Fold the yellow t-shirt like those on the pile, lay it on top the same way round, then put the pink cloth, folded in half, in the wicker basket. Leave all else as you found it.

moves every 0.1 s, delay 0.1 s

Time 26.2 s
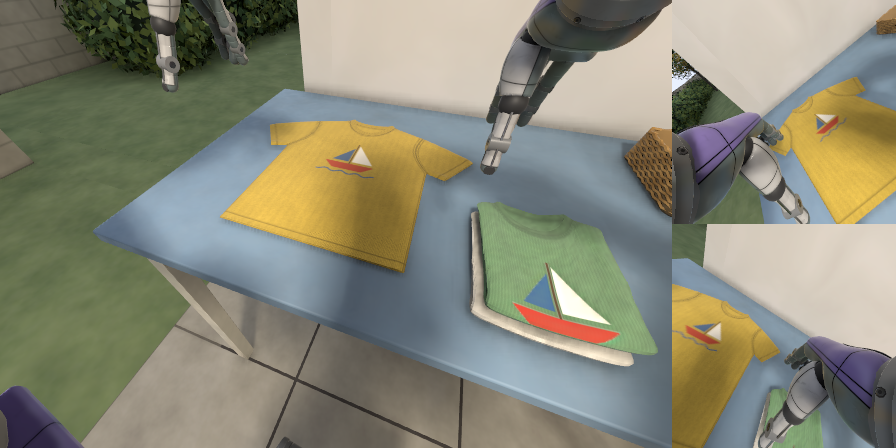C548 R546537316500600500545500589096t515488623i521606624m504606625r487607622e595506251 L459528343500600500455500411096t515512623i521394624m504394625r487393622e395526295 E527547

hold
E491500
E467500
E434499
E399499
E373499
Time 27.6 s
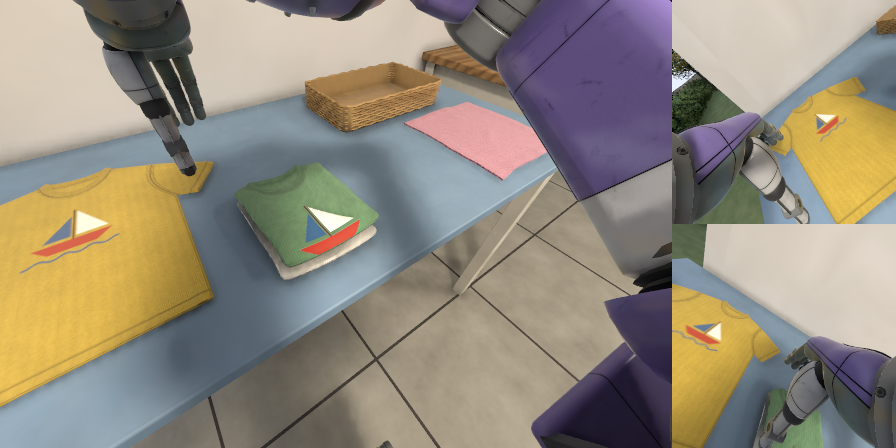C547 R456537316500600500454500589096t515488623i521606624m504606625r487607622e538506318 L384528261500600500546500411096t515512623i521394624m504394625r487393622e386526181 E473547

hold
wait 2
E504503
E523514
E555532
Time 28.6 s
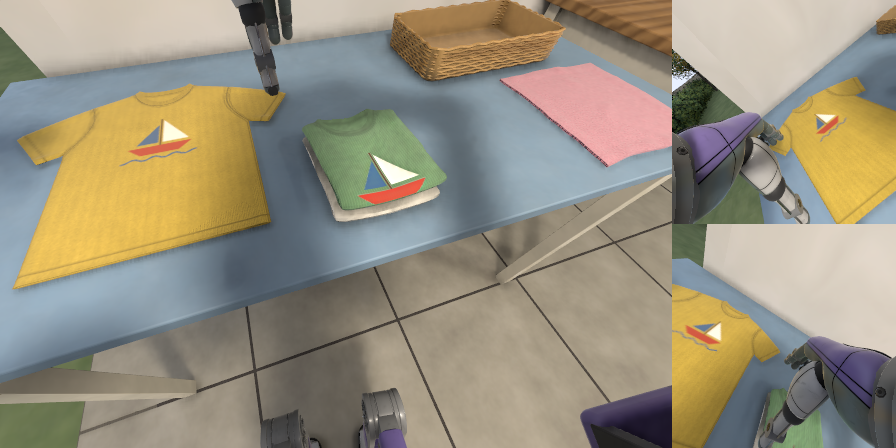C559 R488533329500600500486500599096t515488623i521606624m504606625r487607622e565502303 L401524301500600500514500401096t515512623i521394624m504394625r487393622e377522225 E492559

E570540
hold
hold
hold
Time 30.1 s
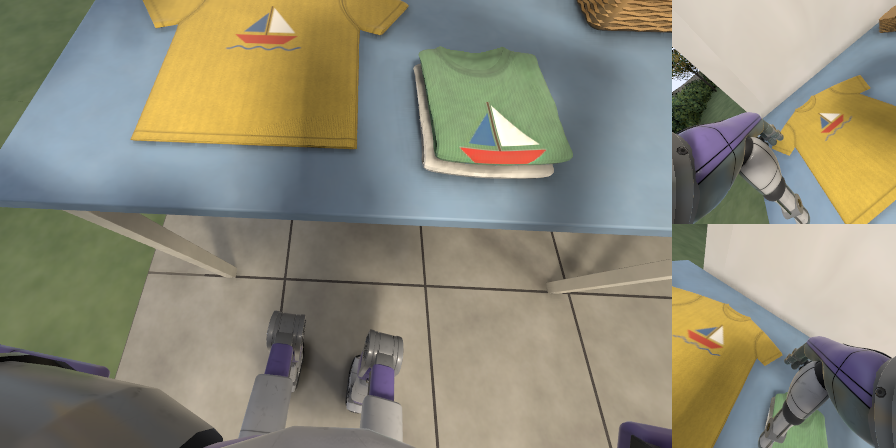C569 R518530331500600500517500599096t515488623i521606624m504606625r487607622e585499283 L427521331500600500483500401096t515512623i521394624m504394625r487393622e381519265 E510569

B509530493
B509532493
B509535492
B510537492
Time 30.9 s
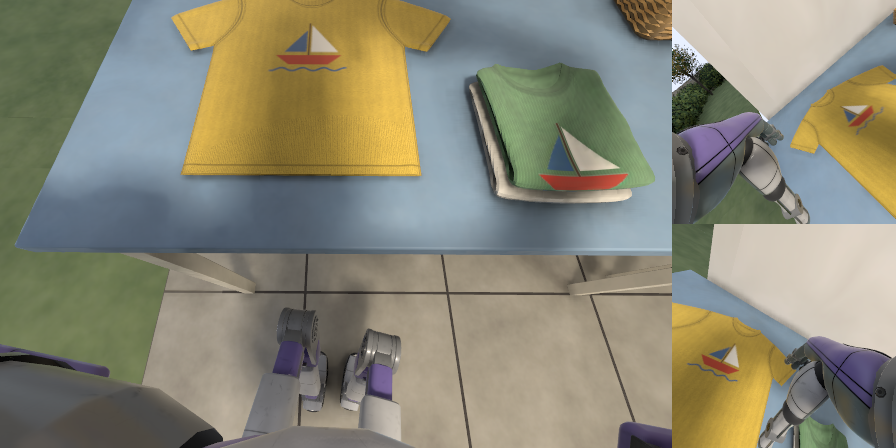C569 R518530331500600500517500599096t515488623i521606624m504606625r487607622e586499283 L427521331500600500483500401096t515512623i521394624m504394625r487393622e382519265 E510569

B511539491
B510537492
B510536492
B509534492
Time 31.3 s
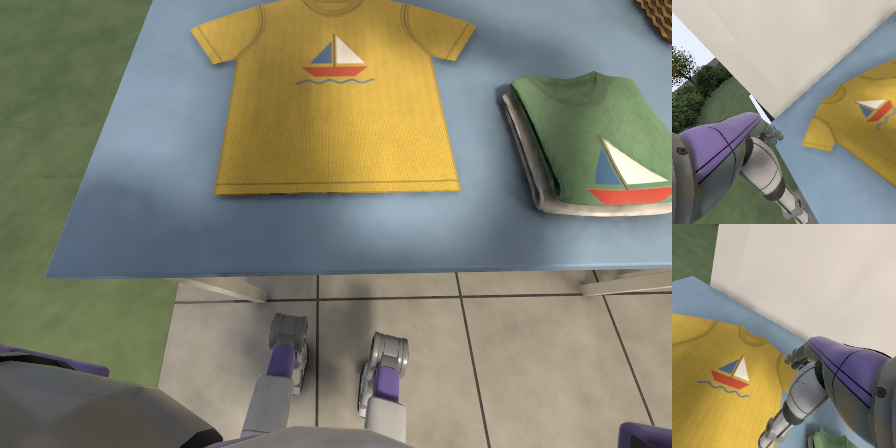C569 R518530331500600500517500599096t515488623i521606624m504606625r487607622e585499283 L427521331500600500483500401096t515512623i521394624m504394625r487393622e382519265 E510569

B509531493
B508528494
B507524495
B505520495
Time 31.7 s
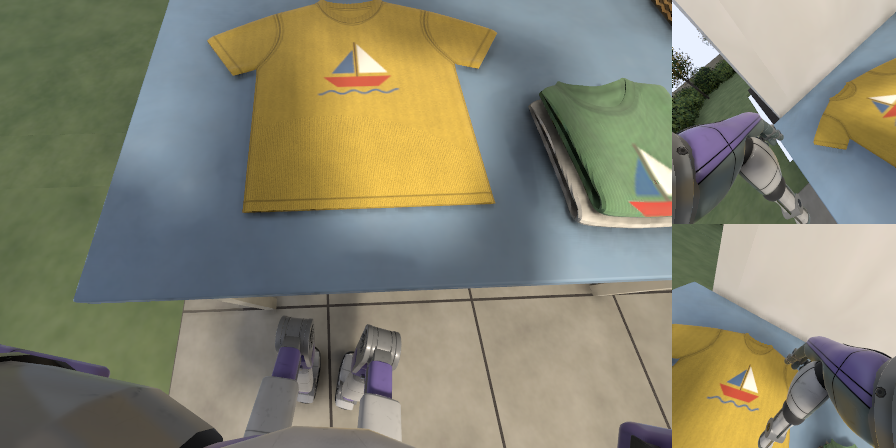C569 R518530331500600500517500599096t515488623i521606624m504606625r487607622e585499283 L427521331500600500483500401096t515512623i521394624m504394625r487393622e381519265 E510569

B504515496
B503511497
B502507499
hold
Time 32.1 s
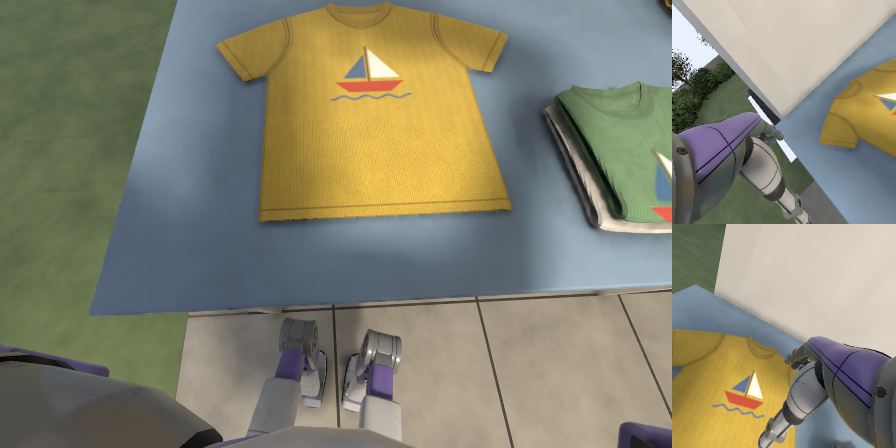C569 R518530331500600500517500599096t515488623i521606624m504606625r487607622e584499283 L427521331500600500483500401096t515512623i521394624m504394625r487393622e381519266 E510569

hold
hold
hold
hold
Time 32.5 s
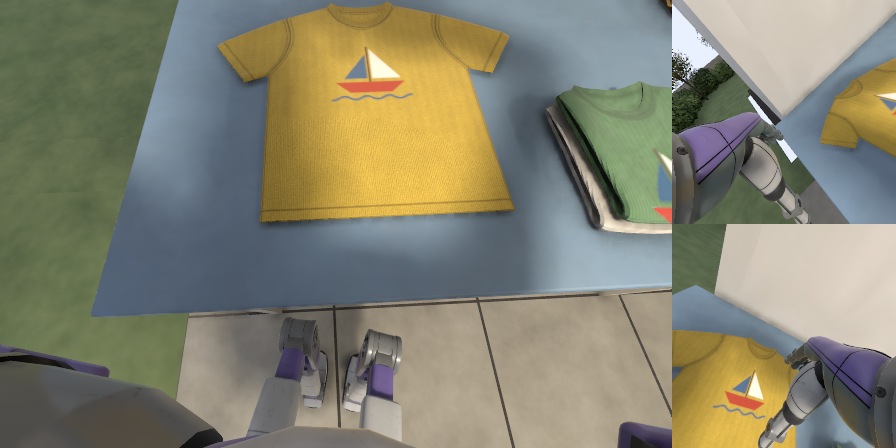C569 R518530331500600500517500599096t515488623i521606624m504606625r487607622e584499283 L427521331500600500483500401096t515512623i521394624m504394625r487393622e380519266 E510569

hold
E492486
E478462
E463438
E459432
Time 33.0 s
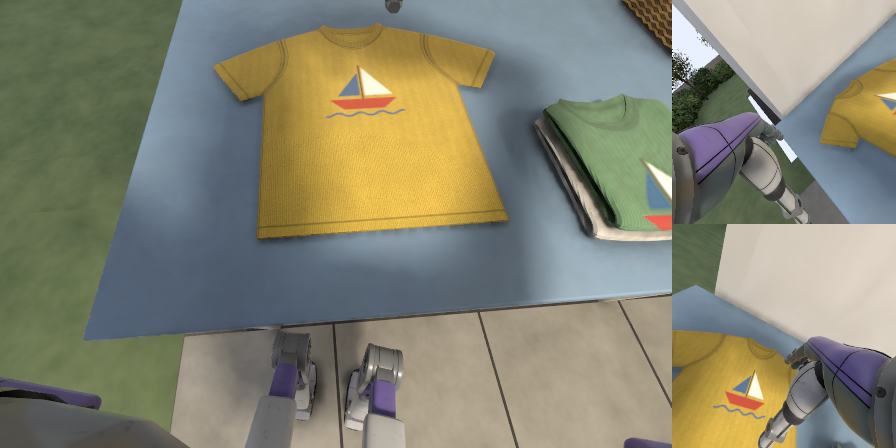C565 R514532330500600500513500599096t515488623i521606624m504606625r487607622e582501286 L423522326500600500488500401096t515512623i521394624m504394625r487393622e379520259 E507564

E469449
hold
hold
hold
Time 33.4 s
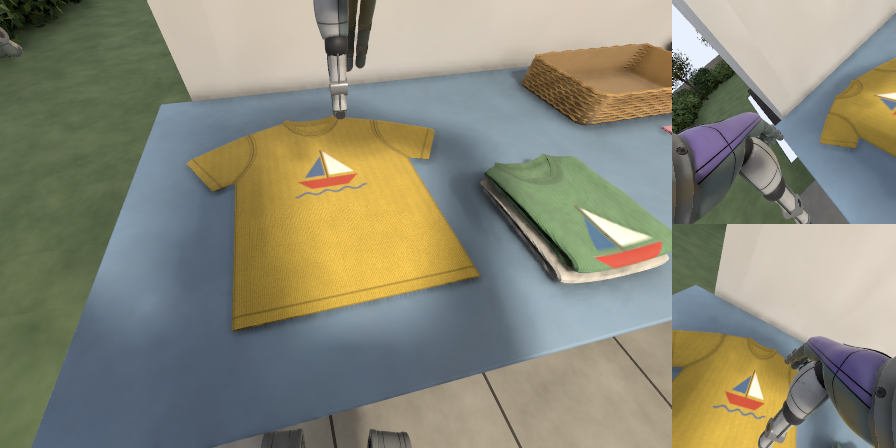C553 R501535328500600500500500600096t515488623i521606624m504606625r487607622e574504292 L412526313500600500500500400096t515512623i521394624m504394625r487393622e377524241 E500552

hold
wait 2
R500501497500497500500t500502501i500498501m500498500r500498500 L505501505500502500500t500498501i500502501m500502500r500502500
R499502494500494500500t500507501i500493501m500492500r500492500 L509503511500505501500t500493501i500507501m500508500r500508500
R499504492500492500500t500511501i500489501m500488500r500488500 L513504516501507501500t500489501i500511501m500512500r500512500
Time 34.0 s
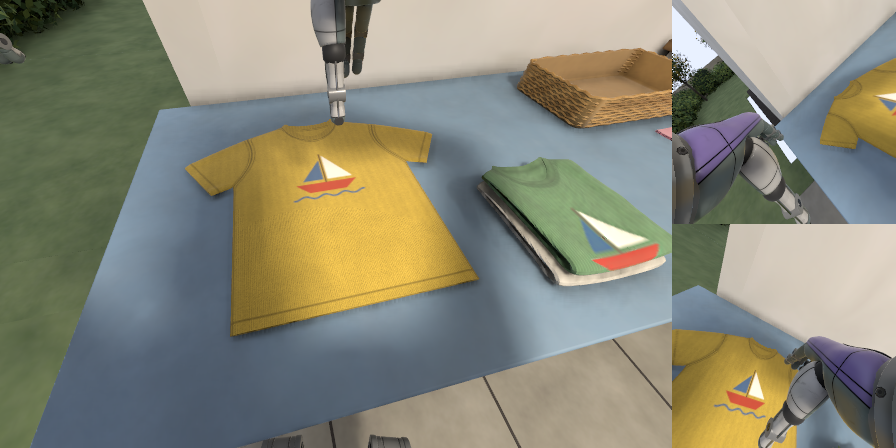C552 R501536327500600500497500600096t515489623i521604625m504605625r487605622e575505292 L413526314500600500499500400096t515511623i521396625m504395625r488395622e377524241 E500552

R499504491500491500500t500512500i500487500m500488500r500488500 L514505517501507501500t500488500i500513500m500512500r500512500
R498505488500490500500t500512500i500489500m500488500r500488500 L517505519501509501500t500488500i500511500m500512500r500512500
R498505488500489500500t500512500i500489500m500488500r500488500 L518506520501509501500t500488500i500512500m500512500r500512500
R498506488500487500500t500512500i500489500m500488500r500488500 L519507522501510502500t500488500i500511500m500512500r500512500
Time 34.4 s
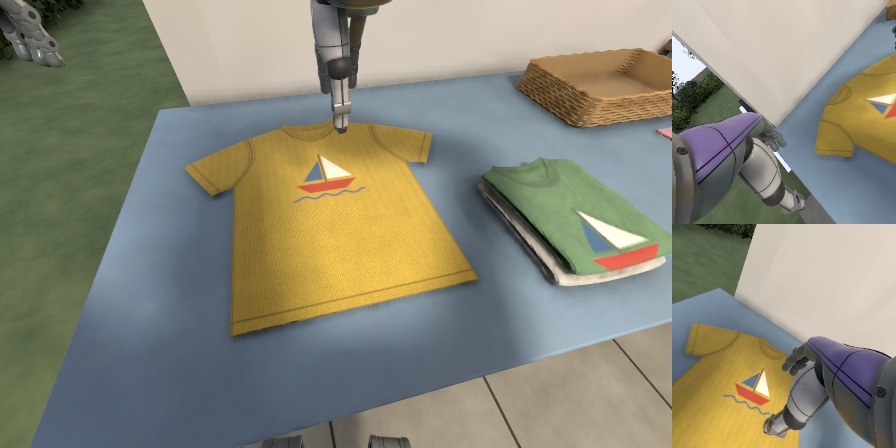C552 R500538323500600500484500599070t515504624i521589625m504589625r488589622e578507292 L419528321498600501487501401070t515496624i521411625m504411625r488410622e379525248 E500552

R498507486500486500500t500510500i500495500m500499500r500495500 L520508524501511502500t500490500i500504500m500501500r500505500
R498507485500486500500t500501500i500499500m500499500 L521509524501512502500t500499500i500501500m500501500
R497508485499485500500t500501500i500498500m500499500r500499500 L520509524502512501500t500499500i500502500m500501500r500502500
R497509485499484500500t501512498i500491499m500493499r500498500 L521510525502513501500t500487498i500510499m500507499r500502500
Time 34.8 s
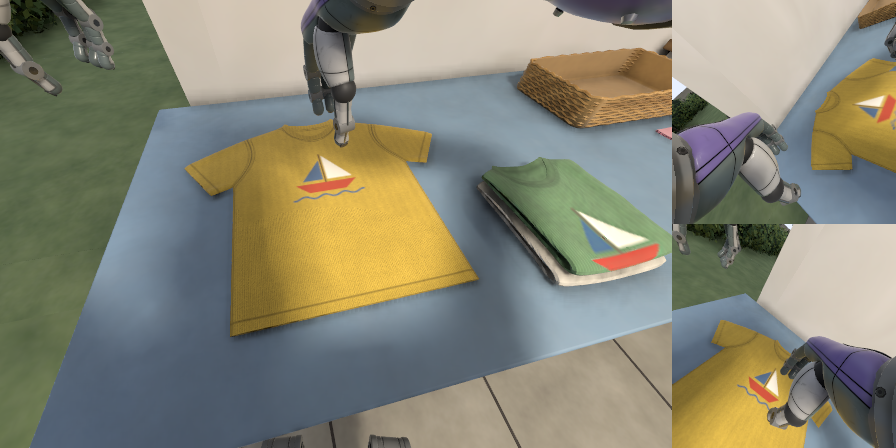C552 R499541317500600500462500593054t515513624i521581625m504583625r488582622e582511291 L428532332496600503469502405054t515487624i521419625m504417625r488418622e384528260 E500552

R497509485500484500500t500501500i500498500m500498500e510508497 L522511525502513502500t500499500i500502500m500502500
R496510484500483500500t500505500i500497500m500498500e509508497 L522513525501514502500t500495500i500503500m500503500
R496510483500483501500t499494501i500504500e509510497 L522513525502514502500t500506501i500496501m500500501
R495511483499482501500i500502500e507512498 L521514524502514502500i500498500
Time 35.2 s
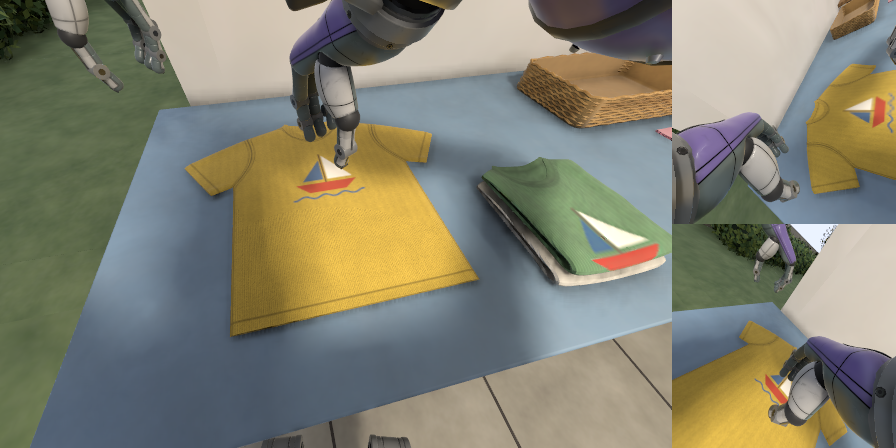C552 R498544311500600501444500583045t515518624i521577625m504580625r488580622e585513290 L435537341494600505453502412044t515482624i521423625m504421625r488420622e389530267 E500552

R496512483499482500500e507511498 L521514524502515502500m500499500
R496512483500482500500 L521514523502515502500
R495512483500482500500 L520515521502515502500
R495512484500482500500 L519516520502515502500
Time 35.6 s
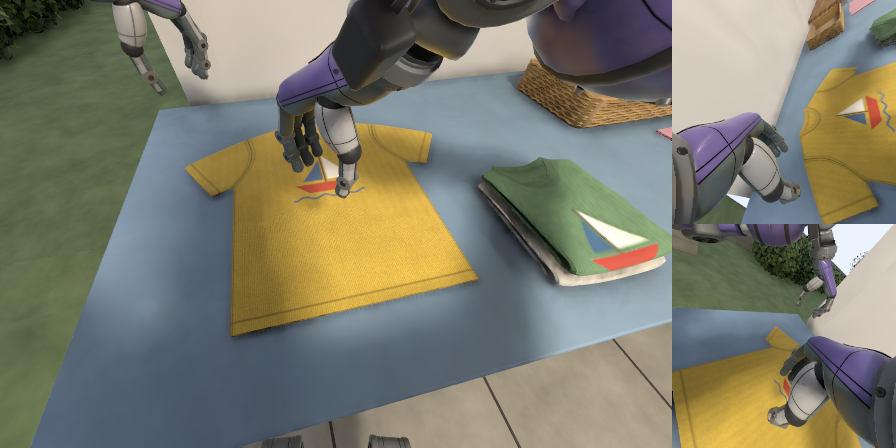C552 R496550303500600501422500563050t515514624i521579625m504579625r488580622e588519289 L445543352493599509434502425050t515485624i521421625m504420625r488420622e397533277 E500552

R495513484499481500500 L518517520501515502500
R495513484499482500500 L517516519501515502500
R495513484500482501500 L517516517502515502500
R495513485500482500500 L516516515502514502500
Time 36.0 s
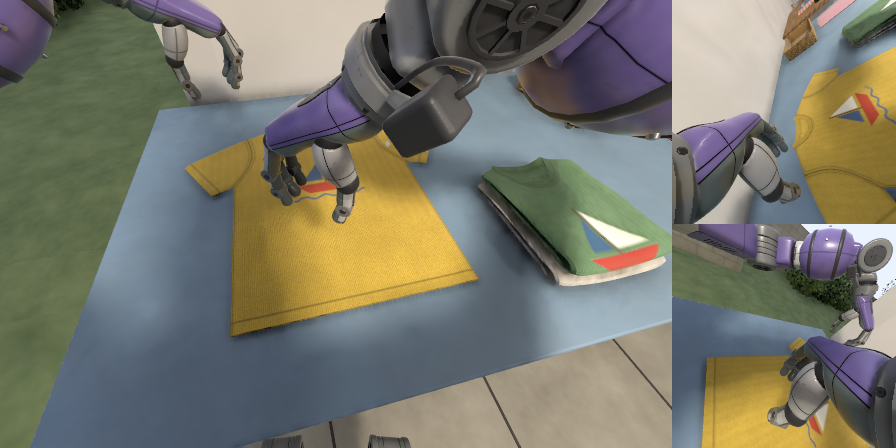C552 R494554297500600500410500544050t515514624i521579625m504579625r488580622e589523289 L451549359492599512420501439050t515485624i521421625m504420625r488420622e403534282 E500552

R495513486500483500500 L515516514502513502500e515501511
R494513486499484500500 L513516514502512502500
R495514485499484500500 L512517513502510501500
R495513487500485500500 L512517511501509500500
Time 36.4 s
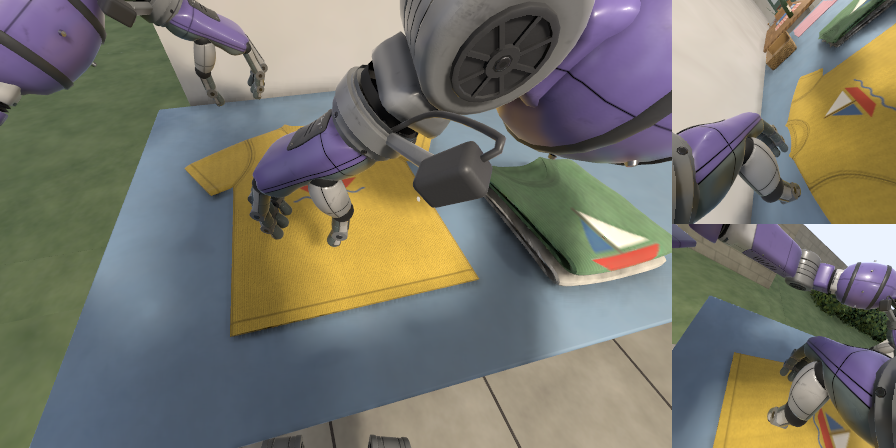C552 R492560291500600500402500520050t515514624i521579625m504579625r488580622e588528290 L457556365492598516411500455050t515485624i521421625m504420625r488420622e410535287 E500552

R495513488500486500500e496507502 L511517510501508500500
R495512488500487500500 L509517509501507501500
R495512489500487500500 L508517508501507501500
R495512490500488500500 L507516507501506500500
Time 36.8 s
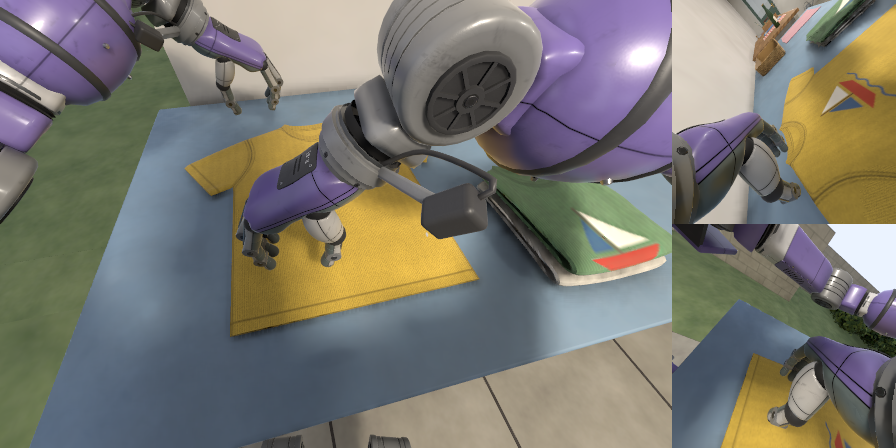C552 R489565285500600500400500498050t515514624i521579625m504579625r488580622e586533291 L462564370493598518406500467050t515485624i521421625m504420625r488420622e417538291 E500552

R495512492499489500500 L507515506501506500500
R495511492500490500500 L506514505501506500500
R496510492500491500500 L505513504501505500500
R497508493500492500500 L504511503501504500500
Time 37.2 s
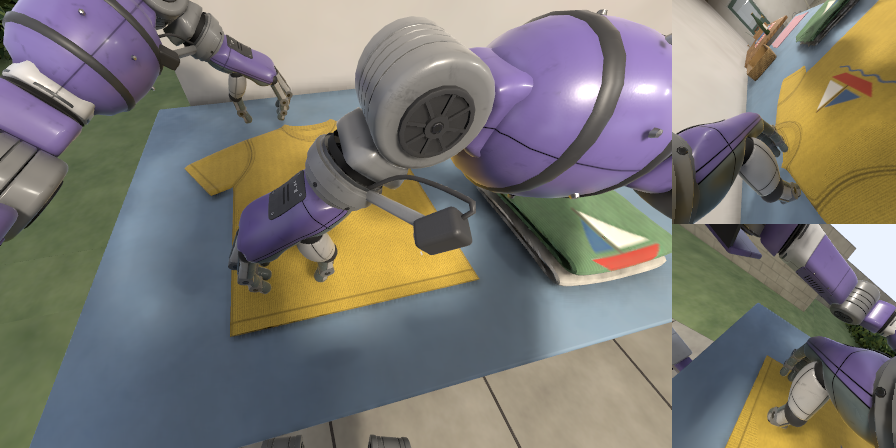C552 R488570282500600500401500485050t515514624i521579625m504579625r488580622e584536292 L464569372495598519403500474050t515485624i521421625m504420625r488420622e420539292 E500552

R497507495500494500500 L503509503501503500500
R498504497500496500500 L502506502
L501502501500501500500
hold
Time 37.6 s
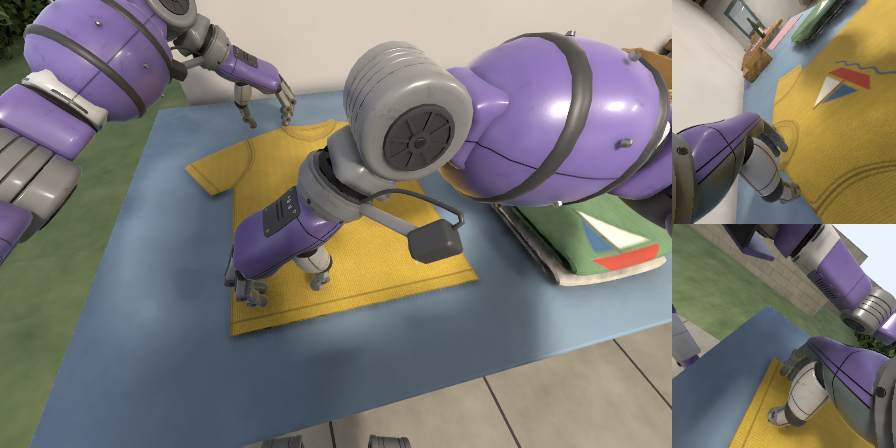C552 R487572280500600500403500477050t515514624i521579625m504579625r488580622e582538292 L466572373496598520403501477050t515485624i521421625m504420625r488420622e422541293 E500552

hold
R500503500 L500503498
R500506500 L500506497
R500509500 L500509497500500501500
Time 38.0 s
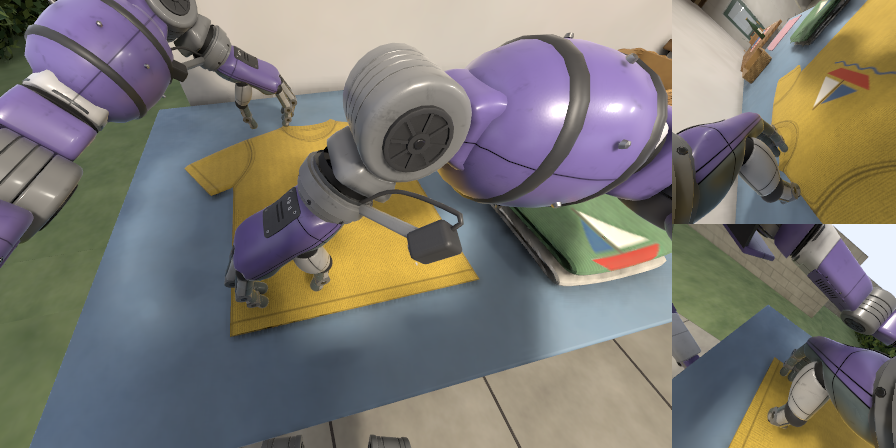C552 R487573280500600500403500477050t515514624i521579625m504579625r488580622e582539292 L466573372496598520402500478050t515485624i521421625m504420625r488420622e422542292 E500552

R500510500 L500509497
R500510500 L500510496
R500508500500500501500 L500508497
L500504499
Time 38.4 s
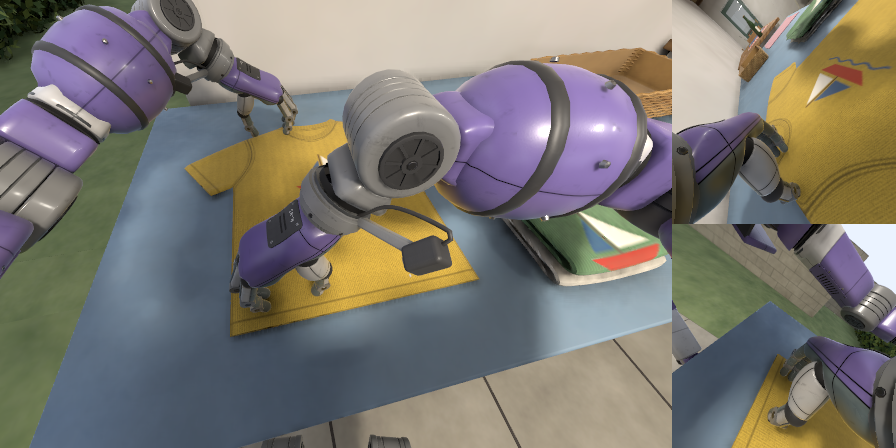C552 R487576280500600500403500477050t515514624i521579625m504579625r488580622e582540292 L466576371495598520402499478050t515485624i521421625m504420625r488420622e421544292 E500552

hold
R500500501
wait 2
R500501500 L500502500
R500502500 L500503500
R500503500 L500503500
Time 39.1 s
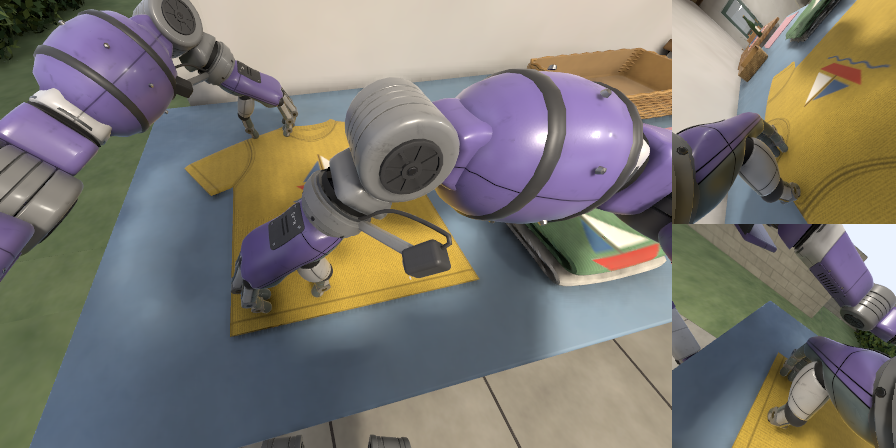C552 R487577281499600500403499477050t515514624i521579625m504579625r488580622e583541291 L466577371495598520402500478050t515485624i521421625m504420625r488420622e421544291 E500552

R500503500 L500503500500499500500
L500503501
R500502500 L500503501
R500503500 L500503501i500499500
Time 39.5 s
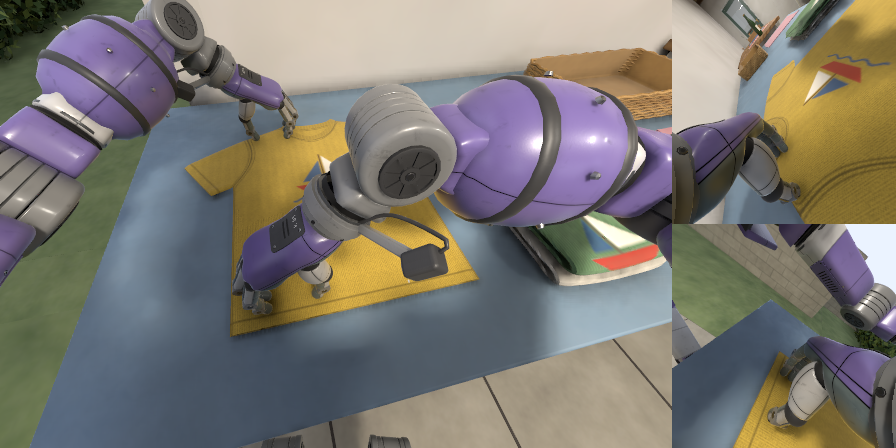C552 R487578281499600500403499477050t515514624i521579625m504579625r488580622e583542291 L466578371495598520403500477050t515485624i521421625m504420625r488420622e421545291 E500552

R500503500
R500503500m500501500 L499504501
Rt501500500
hold
Li500498501
hold
Ri500501500
Rt501503500i500498500m500498500r500497500 Lt500497500i500502500m500503500r500503500
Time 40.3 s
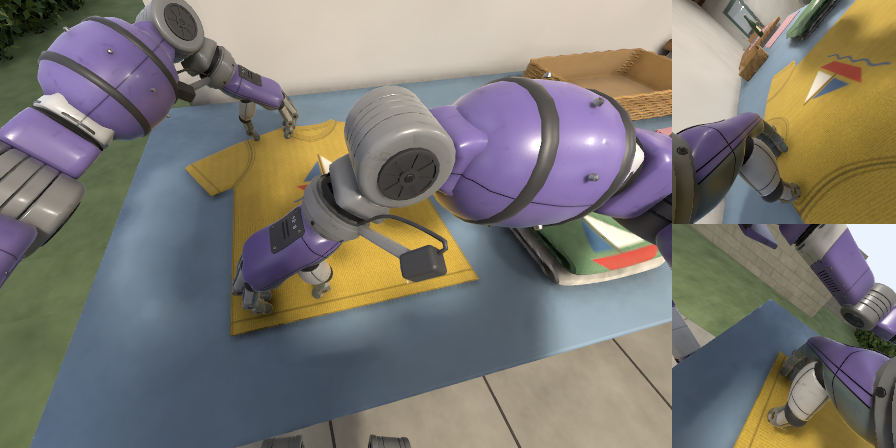C552 R487579281499600500403499477050t515514624i521579625m504579625r488580622e583542292 L466578371496598521403500477050t515485625i521421626m504420625r488420622e421545291 E500552

Rt500505500i500495500m500496500r500495500 Lt500495500i500505500m500505500r500505500
Rm500496500r500495500 L499503501i500505500m500505500r500505500
Ri500495500m500496500r500495500 Lt500495500i500505500m500505500r500505500
Rt501505500i500495500m500496500r500495500 Lt500496500i500506500m500505500r500505500
R500502500i500495500m500496500r500495500 L499504500t500496500i500506500m500505500r500505500
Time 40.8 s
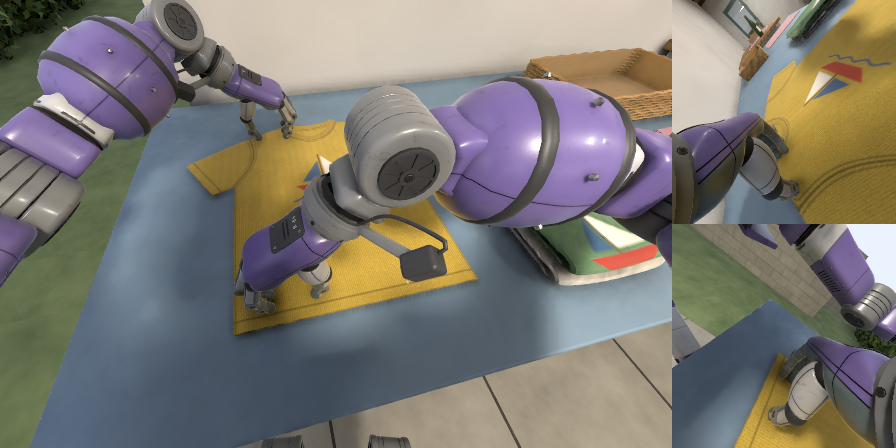C552 R487579281499600500403499477044t514516624i521575625m504575625r488574622e583542291 L466578371496598521403500477041t515481625i521424626m504426625r488425622e421545291 E500552

Rt501505500i500495500m500496500r500495500 Lt500496500i500506500m500505500r500505500
Rt500505500i500495500m500496500r500495500 Lt500495500i500506500m500505500r500505500
Rt500505500i500495500m500496500r500495500 Lt500495500i500507500m500505500r500505500
Rt500506500i500495500m500496500r500495500 Lt499495500i500507500m500505500r500505500
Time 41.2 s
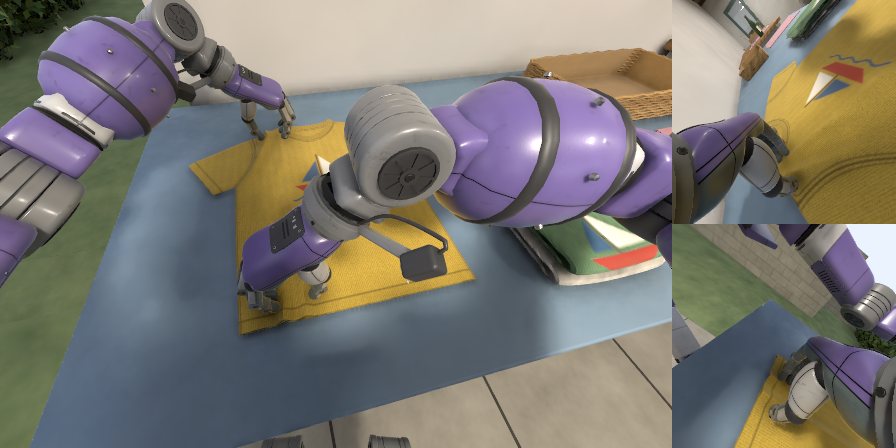C552 R487579281499600500403500477036t515519625i521569625m504570625r488568622e583542291 L466578371496598521403501477031t516476625i521429626m504432625r488432622e421545291 E500552

R500503500t501506500i500495500m500496501r500495500 Lt499495500i501507500m500505500r500505500
Rt501506500i500495500m500496501r500495500 L498504501t500495500i501508500m500505500r500505500
Rt501507500i500494500m500495500r500495500 Lt500495500i501508499m500505500r500505500
R500502500t501507500i500494500m500494500r500495500 Lt500494500i500508499m500505500r500505500
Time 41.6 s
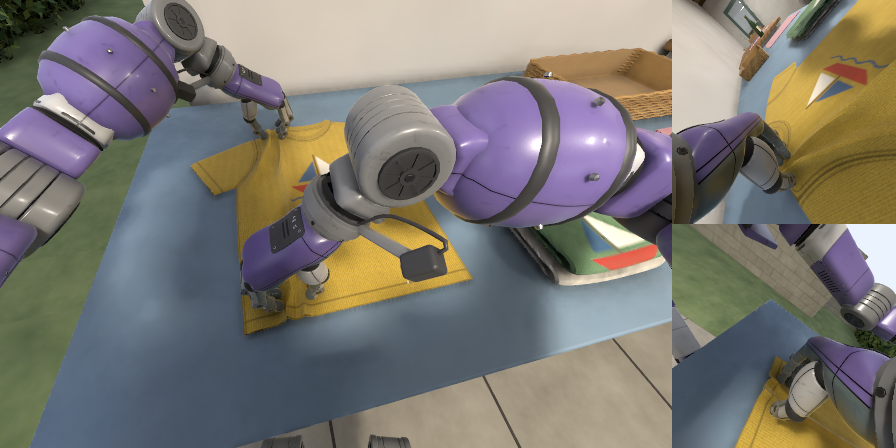C552 R487579281499600500403499477027t514523625i521564626m504565626r488562622e583542291 L466578371496598521403501477019t515470625i521435626m504439625r488438622e421545291 E500552

Rt500507500i500494500m500494500r500495500 L498504500t500494500i500508499m500505500r500505500
Rt500507500i500494500m500495500r500494500 Lt500494500m500505500r500505500
Rt500507500i500494500m500494500r500494500 Lt500494500i500506500m500505500r500505500
Rt501508499i500493499m500494499r500494500 Lt500493500i500506500m500506500r500505500
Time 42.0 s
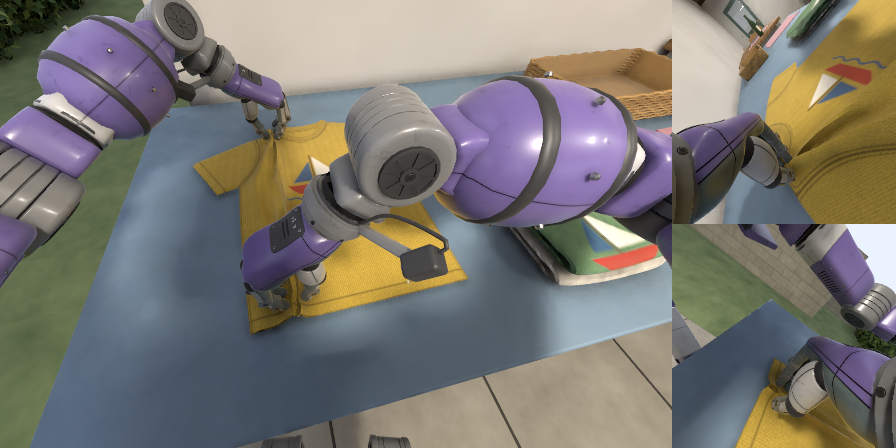C552 R487578281499600500403499477013t514530625i521557626m504558626r488555622e583542291 L466578371495598521403500477006t515465625i521443626m504444626r488444622e421545291 E500552

Rt501508499i500493499m500494500r500494500 Lt500491499i500507499m500506499r500505500
Rt501508499i500493498m500494499 Lt500490499i500502499m500507499r500506500
R500503500t501503500m500495500 Lt501482494i499511496m500506497
Rt501504499i500497499 Lt503469486i498519492m501510494
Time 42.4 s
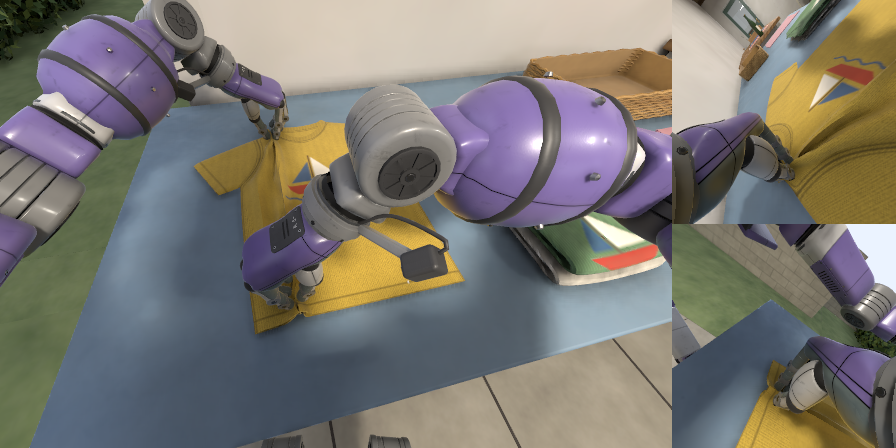C552 R487578281499600500403499477003t514534625i521551626m504552626r487548622e583542291 L466578371495598521403500477001t515463627i522446627m504448627r488451622e421545291 E500552

Rt502518494i499491497m500495497 Lt505457479i497527488m502515492
R501502500t504531487i498484493m501492495
Rt505540480i497479489m501489493 L499503501t505457479m502514493
R500503500t505539481m501489494
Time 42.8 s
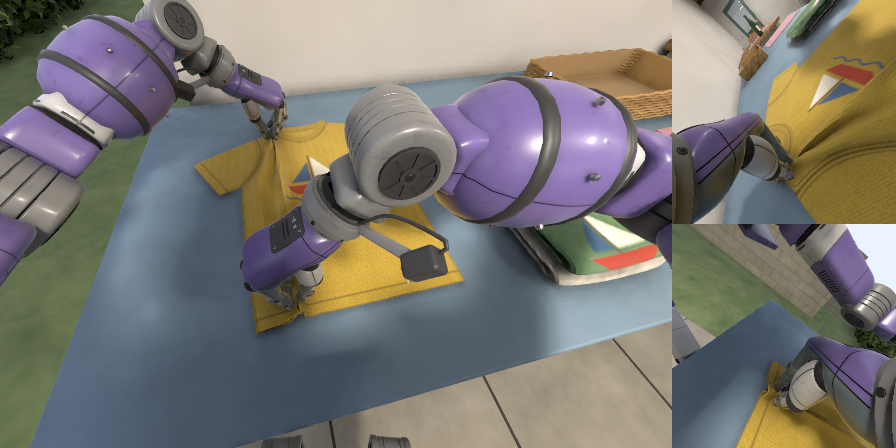C552 R487578281499600500403499477001t514534625i521550625m504551626r487548622e583542291 L466578371495598521403500477000t515462626i521447626m501450626r488453622e421545291 E500552

hold
R500502500 Lt504457479
Ri497479489
hold
hold
hold
hold
R500503500
hold
hold
R500502500
hold
hold
hold
hold
R500503500
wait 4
R500502500
R500499500 L500501500
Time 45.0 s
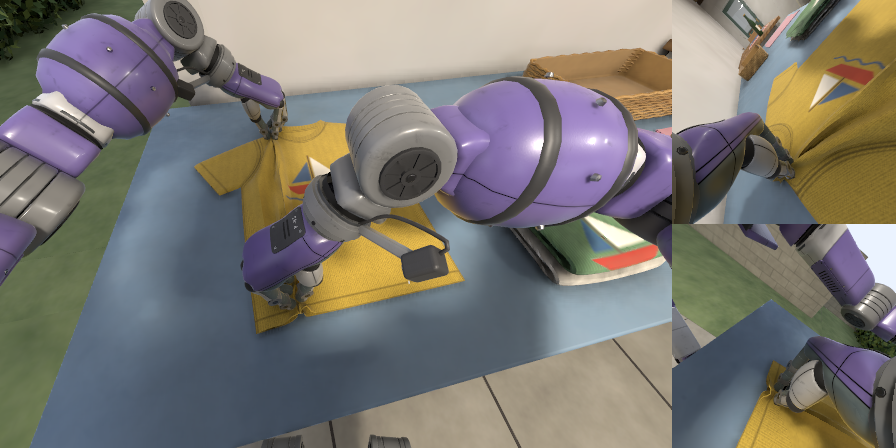C552 R487578281499600500403499477000t514535625i521550625m502551626r487548622e583542291 L466578371495598521403500477000t516462626i521447626m505449627r488453622e421545291 E500552

R501496501499500499500 L501498500
R502492501 L502495501499501500500
R503488501 L504491501
R507486501 L507487501501500500500
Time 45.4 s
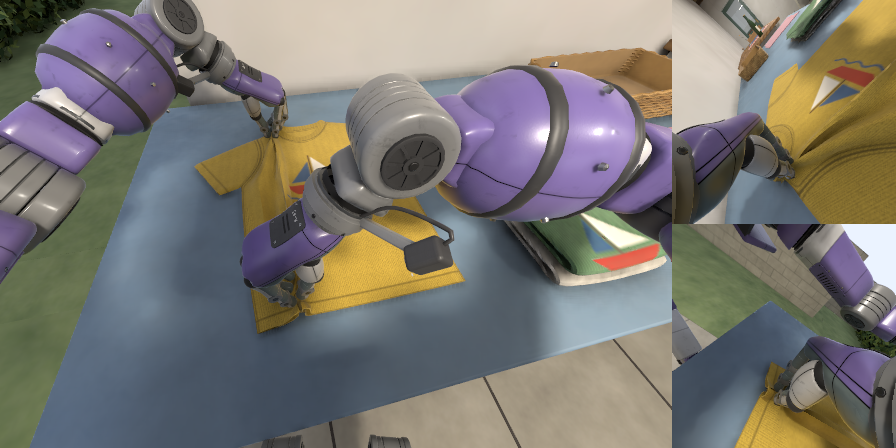C552 R487576281500600500403500477000t514535625i521550625m502551626r487548622e583541291 L466576371495598520402500478000t516462626i521447626m505450627r488453622e421544292 E500552

R510485502 L511484502
R513484503 L514484503502500500500
R515485503 L515485503502500501500
R514487503 L514487503
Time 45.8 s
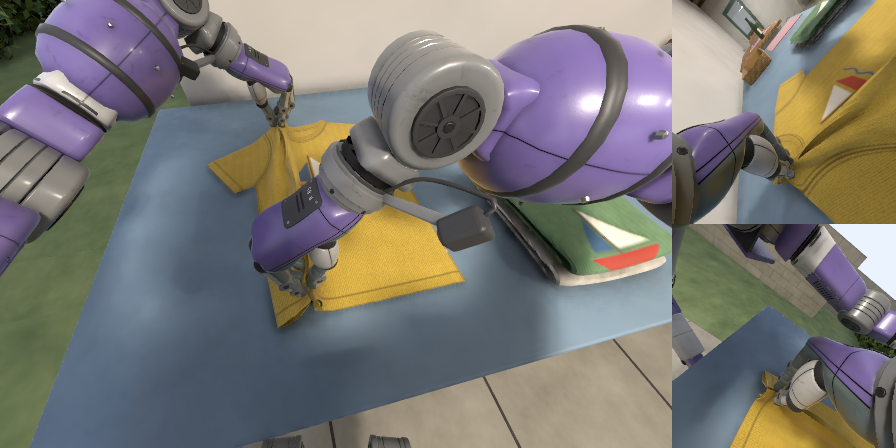C552 R492570282500600500403500477000t514535625i521550625m502551626r487548622e586538290 L471570372495597522403500478000t516462626i521447626m505450627r488453622e424541293 E500552

R512490503 L513489503501500500500
R507494502 L507495502
R503498501 L502498501
hold
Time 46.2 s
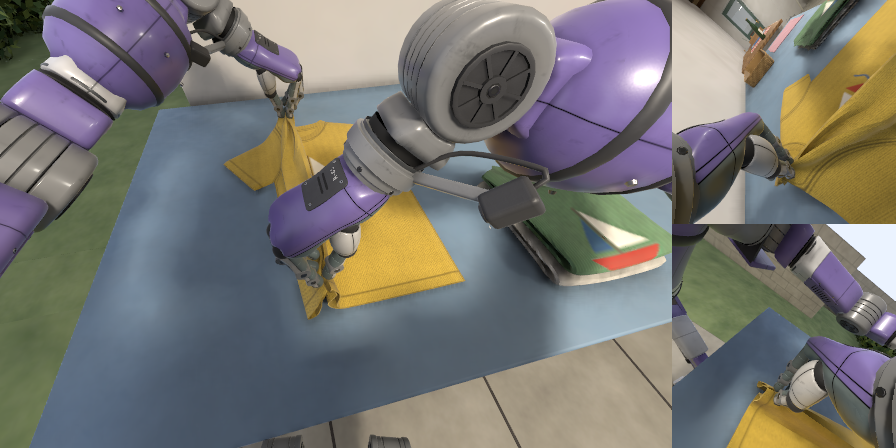C552 R496566283500600500403500477000t514535625i521550625m502551626r488548622e590536288 L475567373494597523403500477000t516462626i521447626m505450627r488453622e427539295 E500552

hold
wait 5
R504496500 L504496501501500500500
R508492501 L508492502
R511489502 L512488502502500501500
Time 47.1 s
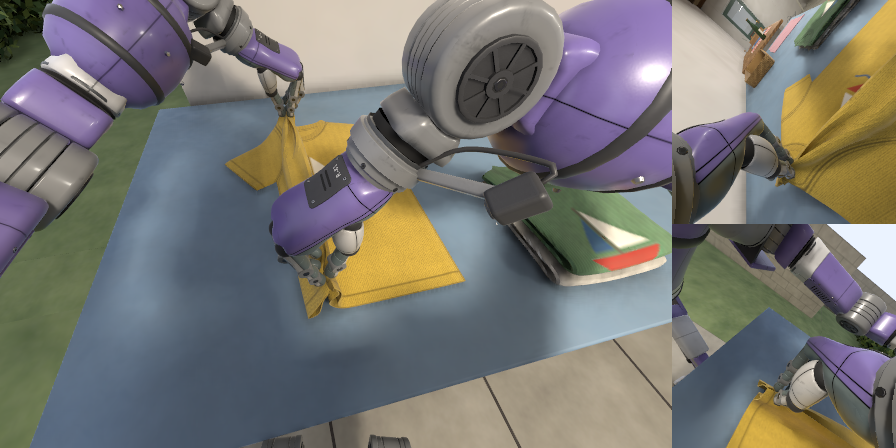C552 R497565283500600500403500477000t514535625i521550625m502551626r488548622e591536288 L476566373495597524403500478000t516462626i521447626m505450627r488453622e427539295 E500552

R513487503 L513487502502500501500
R516485504 L516485503502500501500
R517483503 L518483504502500500500
R518482504e514488490 L519482504503500500500
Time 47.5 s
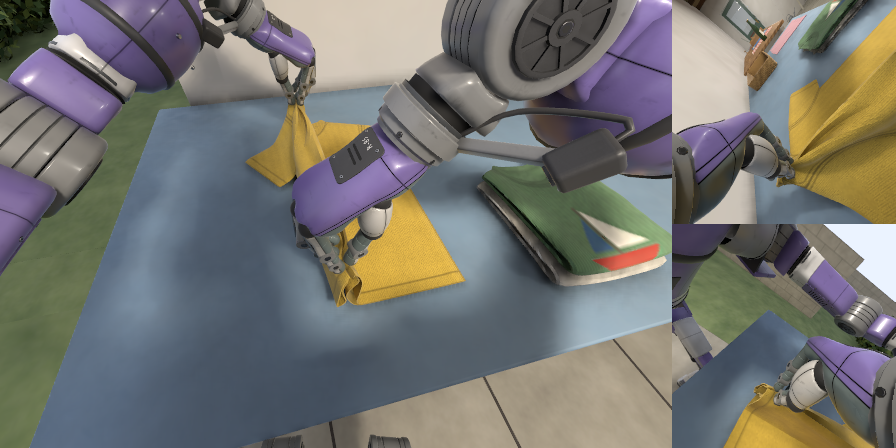C552 R504559284500600500403500477000t514535625i521550625m502551626r488548622e596533284 L483559375493596526403500478000t516462626i521447626m505450627r488453622e432535297 E500552

R519481504500501499500 L519480504503500501500
R520480504 L520479504503500501500
R521480504 L521480505503500501500
R520480505 L521480505503500500500
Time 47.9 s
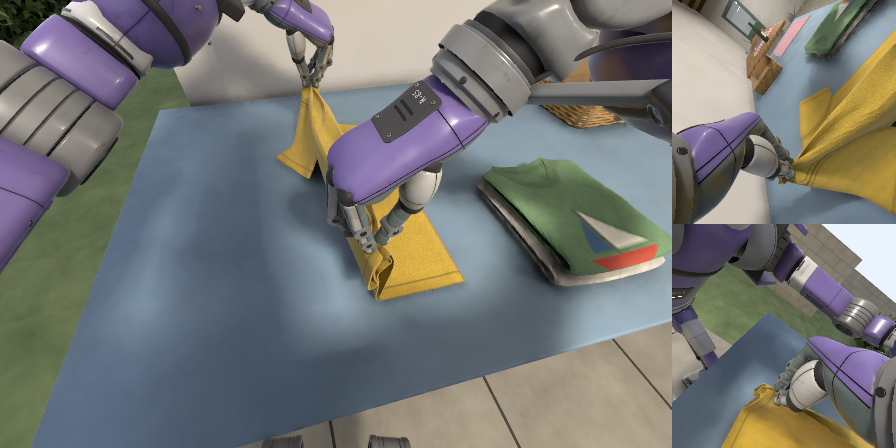C552 R511552286500600500402500478000t514535625i521550625m502551626r488548622e600529281 L490552376493595530403500478000t516462626i521447626m505450627r488453622e437531298 E500552

R520480504 L520480504503500500500
R519480504 L519480504503500500500
R517482503 L517482504503500501500
R516484503500500500500 L517483504503500501500
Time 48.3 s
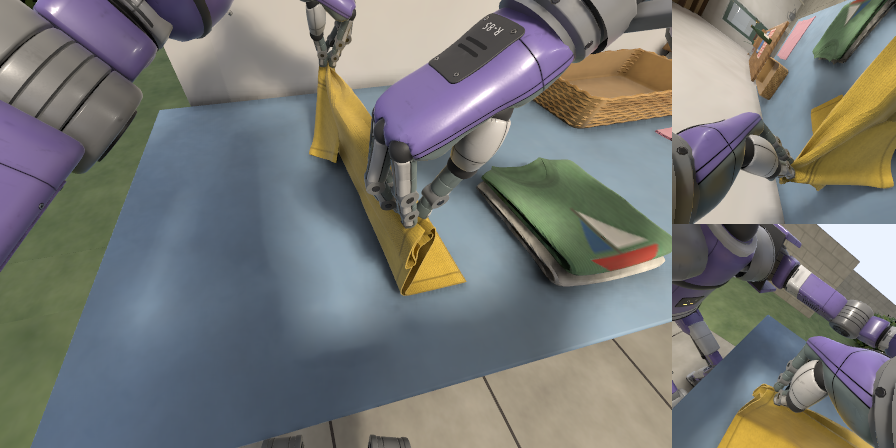C552 R519544288500600500402500478000t514535625i521550625m502551626r487548622e605527277 L498544378492594533403500478000t516462626i521447626m505450627r488453622e445525300 E500552

R515486503 L514486503503500501500
R513488503 L512488503
R509490502 L510490502
R505494501 L506494501501500500500
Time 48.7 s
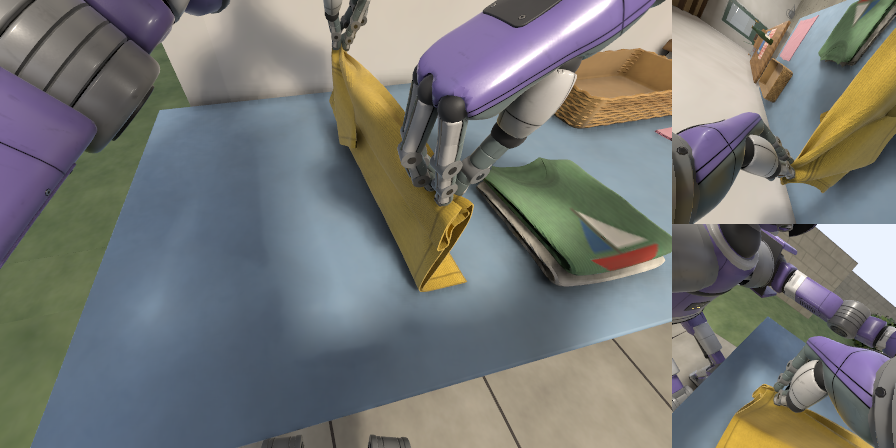C552 R524538289500600500402500478000t514535625i521550625m502551626r487548622e607525274 L503538380491593536403500478000t516462626i521447626m505450627r488453622e451520300 E500552

hold
hold
hold
hold
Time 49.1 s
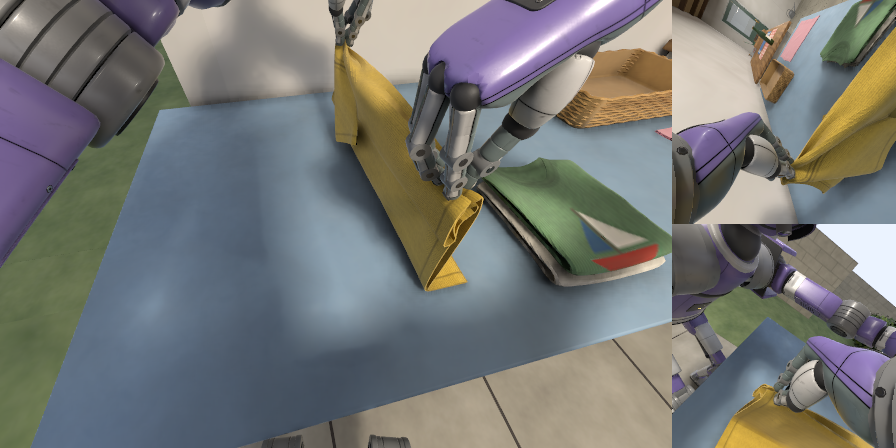C552 R525537289500600500402500478000t514535625i521550625m502551626r487548622e608524274 L504537380491593537403500478000t516462626i521447626m505450627r488453622e453519300 E500552

hold
hold
hold
hold
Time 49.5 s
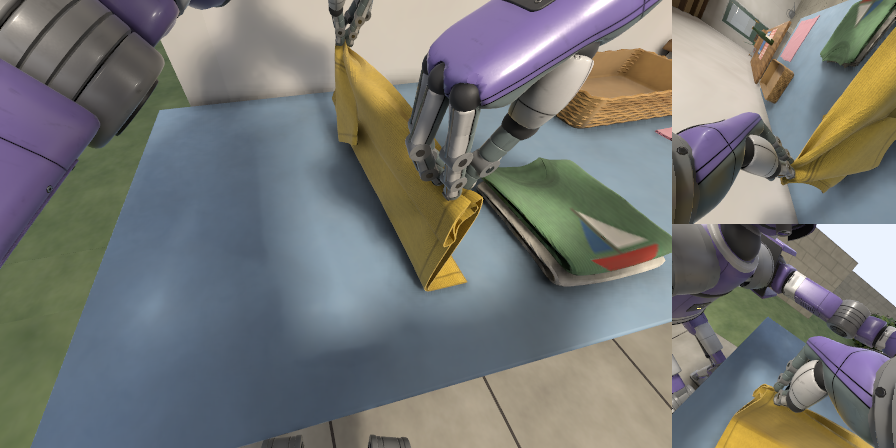C552 R525537289500600500402500478000t514535625i521550625m502551626r487548622e608524274 L504537380491592537403500478000t516462626i521447626m505450627r488453622e453519300 E500552

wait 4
R499505500 L499505500500500499500
R498511500501500499500 L497510500499500498500
R496514499501499498500 L495513500499500498500
R494513499 L494513500499500498500
